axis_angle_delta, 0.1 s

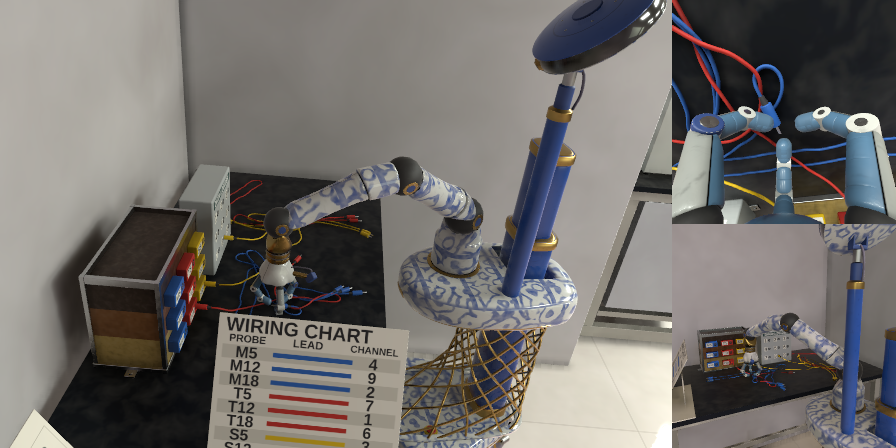R 610 191 20, 1 0 -100, 80 60 1, 27, tips 0 -21 132, 19 11 132, -18 10 132. Base. Camera 710 1411 990, -17 -85 -50, -99 15 7

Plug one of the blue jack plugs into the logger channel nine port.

position: -0.3 -0.5 0.7; rotation: 0.35 -0.01 -0.94 11.0; gripper: 2.2; thumb: 0.0 0.1 -0.1; index: -0.2 -0.1 -0.1; middle: 0.2 -0.2 -0.1
base: 0.0 0.0 0.0
